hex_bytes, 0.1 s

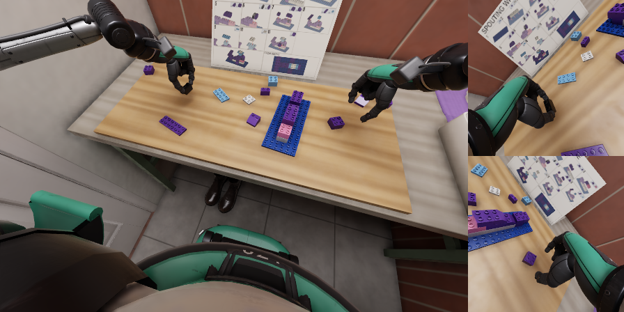R 305 320 312, 0 100 1, -15 -1 99, 32, tips 16 15 124, 15 79 125, 6 43 74, -10 40 66, -22 39 60. L -159 328 434, -1 100 1, -51 0 -86, 15, tips 15 -26 124, 15 -66 125, 6 -45 63, -10 -43 56, -22 -42 51. Base. Camera 421, -4 87 49, 100 4 0

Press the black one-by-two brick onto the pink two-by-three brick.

7FB7FF810800800800AB28008008008008008008008008008008008008008008008CC7E27E78027FF8E1FFA800800800800800800800800800800800800800800800800800800
